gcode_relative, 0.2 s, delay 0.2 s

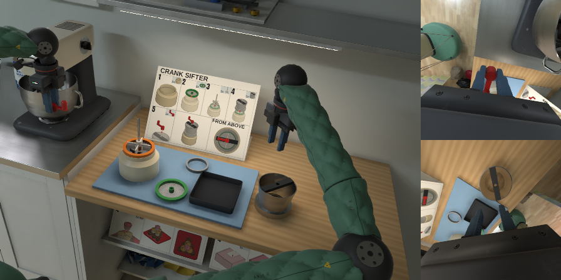R 654 -648 252, 0 0 -100, -85 -53 0, 36. L 735 61 255, 0 0 -100, 97 -25 0, 23. Camera -309 -424 872, 84 -2 -55, 4 -100 9

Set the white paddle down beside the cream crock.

T1 G91 G1 X10.2 Y45.2 Z-0.2
T2 G91 G1 X0.3 Y0.0 Z-0.2 A0.0 B0.0 C0.0 S0.0
